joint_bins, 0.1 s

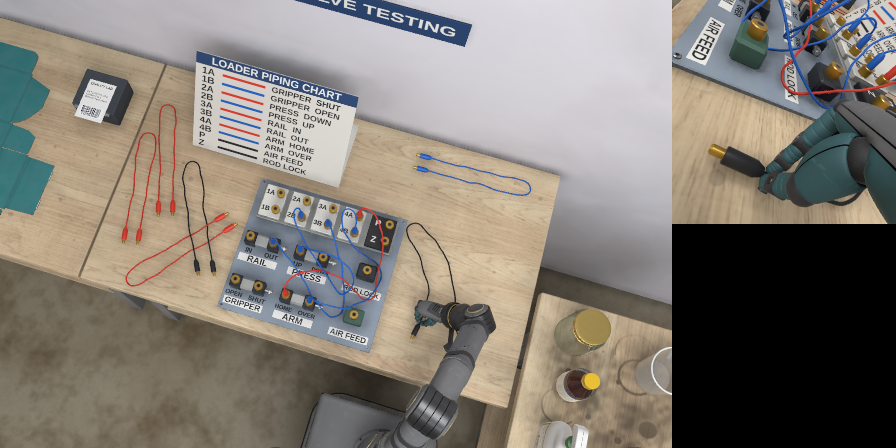R joints 22 20 5 111 41 64 -103, 415 -1 23, -19 8 -98, 41 91 0, 0, tips 13 32 105, 14 45 106, 5 37 56. Torso joints 495. Base. Camera 30 140 1957, 28 7 -96, 29 -96 2

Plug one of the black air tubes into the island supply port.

128 128 128 128 128 128 128 0 128 128 128 128 128 128 128 128 128 128 128 128 128
